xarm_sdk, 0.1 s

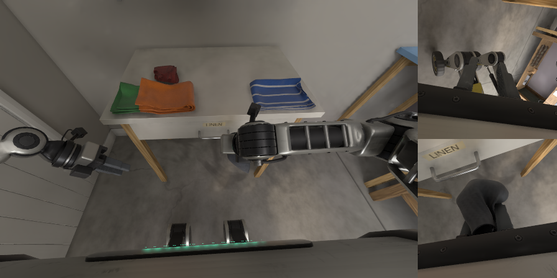R 363 -105 790, 50 -4 -87, -8 -100 0, 22. L 320 258 755, 3 -59 -81, 3 -81 59, 33. Base. Head -3 54. Camera 113 -4 1188, 58 -3 -81, -5 -100 0
right.set_servo_cartesian([363.4, -104.8, 789.7, 179.8, -29.9, -4.3])
right.set_gripper_position(168)
left.set_servo_cartesian([320.0, 257.5, 755.1, 143.9, -0.5, 2.7])
left.set_gripper_position(256)
base.move(0.0, 0.0, 0.0)
head.move(-2.9, 54.4)

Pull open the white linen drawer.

right.set_servo_cartesian([363.4, -105.8, 790.7, 179.8, -29.9, -4.3])
right.set_gripper_position(135)
left.set_servo_cartesian([320.9, 256.4, 755.2, 144.4, -1.1, 2.2])
left.set_gripper_position(225)
base.move(0.1, 0.0, 0.0)
head.move(-3.0, 54.4)
